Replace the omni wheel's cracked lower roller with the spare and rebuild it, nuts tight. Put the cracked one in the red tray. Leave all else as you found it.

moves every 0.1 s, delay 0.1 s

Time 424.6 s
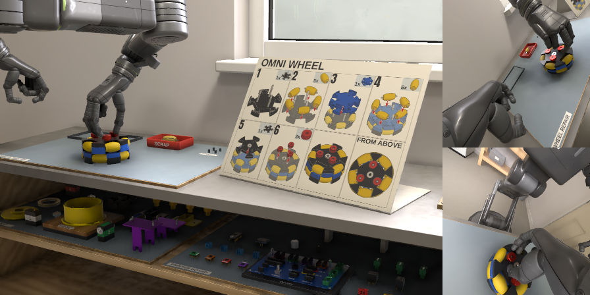C513 R428571602499600501427500432031t515524624i524570626m507570625r490540566l478539559e468502552 L370559630500600500415500448014t517473606i517433608m506456574r490460566l479461560e272525620

R500499499500444499500
R500499499500443498500
R500499499500443498500
R500499499500444499500
R500499499500443499500
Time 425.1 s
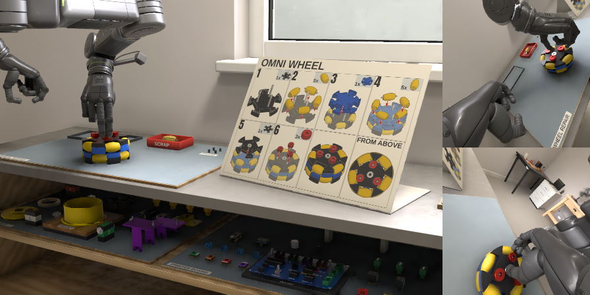C513 R427571602500600500520500402031t515524624i524570626m507570625r490540566l479539560e455499564 L370559630500600500415500448014t517473606i517433608m506456574r490460566l479461560e272525620

R501499499500443499500e497480502
R500499499500444500500
R500499498500445500500
R500500498500445500500
R501499498500444500500
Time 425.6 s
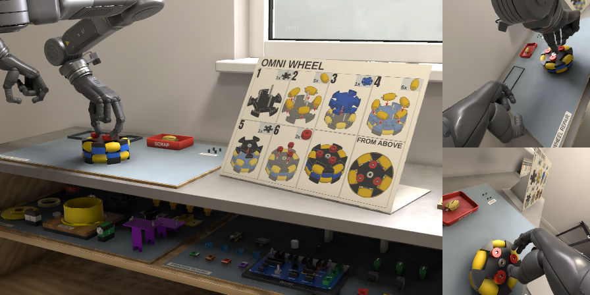C513 R427571602500600500595500468031t515524624i524570626m507570625r490540566l479539560e455490564 L370559630500600500415500448014t517473606i517433608m506456574r490460566l479461560e272525620

R501499498500443500500
R501500498500444500500
R500500499500444500500e524482471
R500500499500445501500e529493463
R500500498500444501500e540512449
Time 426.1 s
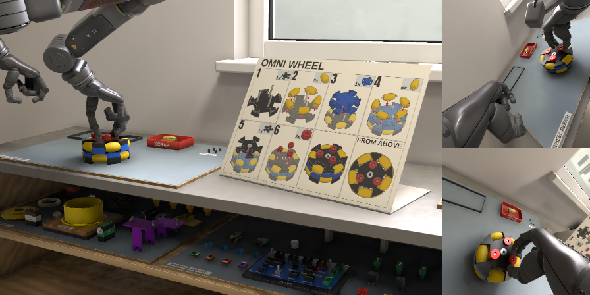C513 R427571602501600499577500564031t515524624i524570626m507570625r490540566l479539560e466480553 L370559629500600499415500448014t517473606i517433608m506456574r490460566l479461560e272525620

R501501498501445501500e539524444
R503501499501449501500e529520451
R503499501501455501500e517509465
R501500501501465501500e509506479
R501498502501475501500e504499489
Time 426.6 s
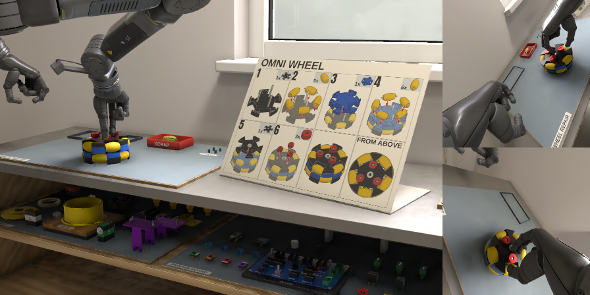C513 R428572601501600499491501600031t515524624i524570626m507570625r490540566l479539560e481487530 L371559629500600500415500448014t517473606i517433608m506456574r490460566l479461560e272525620

R501500500500486501500
R501499500500493500500
hold
hold
hold
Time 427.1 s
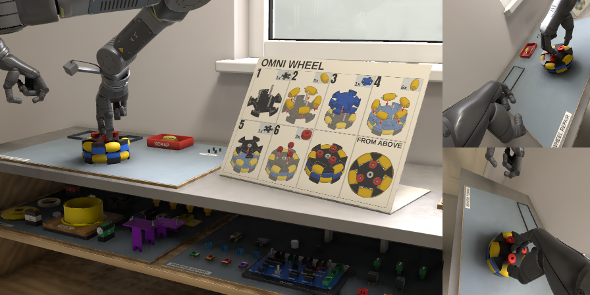C513 R428572602501600500466500594031t515524624i524570626m507570625r490540566l479539560e482485528 L371559629500600500415500448014t517473606i517433608m506456574r490460566l479461560e272525620

R499499499t500504500i500494500m500495500
hold
R499500498500501500500i500494500m500495500
R499500498500502500500t500503501i500495500m500495500
R499499498501502500500t500503500
R500499499501502500500t500504500
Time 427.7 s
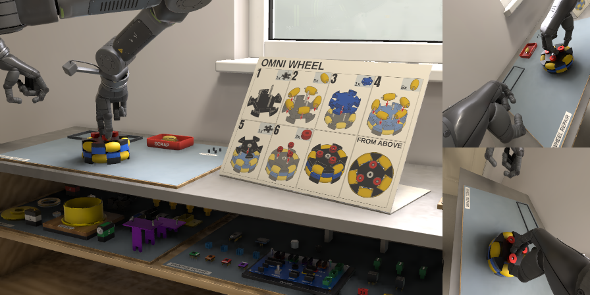C513 R427572601500600500467500594020t515528624i524563626m507563625r490540566l479539560e482486527 L371559629500600500415500448014t517473606i517433608m506456574r490460566l479461560e272525620

R500500499500503500500t501503499i500497499
R499500499500506500500t501507498i499495498m500497499r500500498l500500498
R499500498500513500500t501507498r500500497
R499499498500522500500t501508498i499495499m500497499l501500497
R500499498500532500500t502509498i499494499m499497499r500500497e497518509
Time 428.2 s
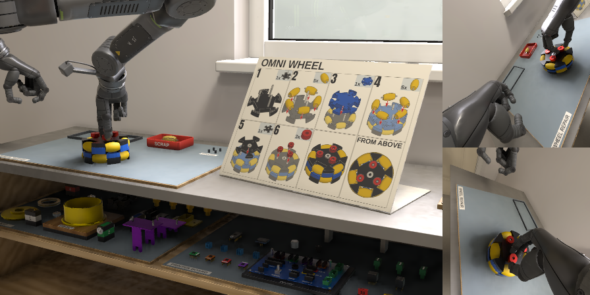C513 R427573601500600500478500598015t514530624i524560625m507560625r490540564l479539558e483490526 L371559629500600500415500448014t517473606i517433608m506456574r490460566l479461560e272525620

R499499499500541500500t503510498i499493498m499496498r500500497l501501498
R499499499500549500500t504511497i499492497m499495498r500500497l500500498
R499499499500554500500t504512497i498491497r500500497l500500498
R499499500500556499500t504511497i498492497l500500498e474517545
R498499500500557499500r500501497l500501498
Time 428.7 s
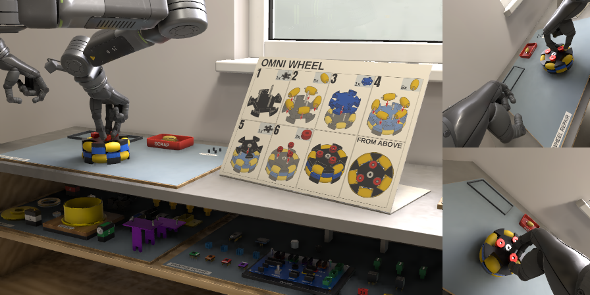C513 R427573601499600500552500586013t513531624i524560625m506559624r490540560l479540555e478500537 L371559629500600500415500448014t517473606i517433608m506456574r490460566l479461560e272525620

R498499500499556499500e468505543
R498499500499556500500t504510497i499493498m501498499l500501498e466486542
R499499500499556499500e465473539
R499499500499556499500m500497499r499501499e466471533
R499498501500557500500t505511497i498492497m500496498l500501499e474483523
